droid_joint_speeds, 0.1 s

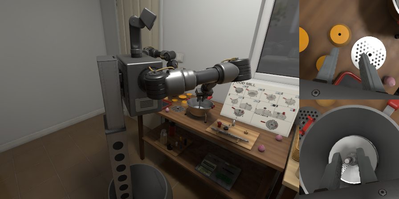R joints 98 13 -108 98 -42 -1 -79, 540 44 143, 14 49 -86, 96 -26 0, 25. L joints 99 56 -98 124 -67 -6 -63, 498 281 174, 29 -25 -93, -64 -76 0, 34. Torso joints 710. Base. Camera -154 -835 623, 28 87 -41, 95 -32 -2

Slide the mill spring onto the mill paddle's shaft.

[0.32, 0.16, 0.22, 0.28, -0.26, 0.05, 0.53, 0.77, 0.00, 0.00, 0.00, 0.00, 0.00, 0.00, -0.01, 0.69, 0.000, 0.000, 0.000, 0.00]
